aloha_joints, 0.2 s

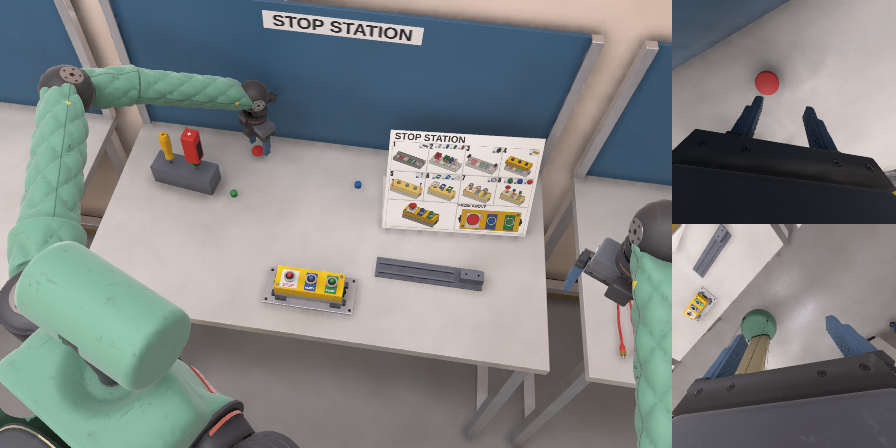R joints 129 75 -98 107 -71 116 -145, 604 -532 648, 0 0 -100, 0 -100 0, 110. L joints 93 50 -122 79 -82 61 -162, 862 467 78, 0 -1 -100, -16 -99 1, 56. Torso joints 839. Base. Camera 1 -429 1525, 45 31 -84, 59 -80 2
[1.620, 0.871, -2.123, 1.386, -1.427, 1.065, -2.831, 0.51, 2.255, 1.316, -1.704, 1.860, -1.240, 2.016, -2.533, 1.00, 0.839, 0.000, 0.000, 0.000]

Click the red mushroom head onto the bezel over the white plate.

[1.581, 0.861, -2.110, 1.305, -1.412, 1.049, -2.836, 0.51, 2.254, 1.316, -1.705, 1.859, -1.240, 2.017, -2.533, 1.00, 0.839, 0.000, 0.000, 0.000]
